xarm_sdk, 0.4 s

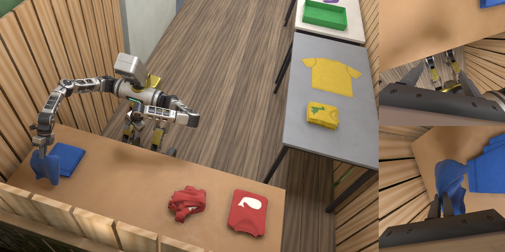R 675 -246 996, 55 3 -84, -84 -4 -55, 7. L 323 97 981, -7 -25 -97, -41 -87 26, 85. Base. Camera 1232 653 2322, -61 -15 -78, -33 94 7
right.set_servo_cartesian([674.7, -246.1, 996.3, -146.9, 0.0, -87.3])
right.set_gripper_position(57)
left.set_servo_cartesian([323.1, 96.7, 980.9, 165.2, -2.4, -24.7])
left.set_gripper_position(654)
base.move(0.0, 0.0, 0.0)

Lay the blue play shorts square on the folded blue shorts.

right.set_servo_cartesian([669.0, -250.2, 965.1, -145.8, -0.3, -87.3])
left.set_servo_cartesian([322.8, 96.6, 981.0, 165.2, -2.4, -24.6])
base.move(0.1, 0.0, 0.0)
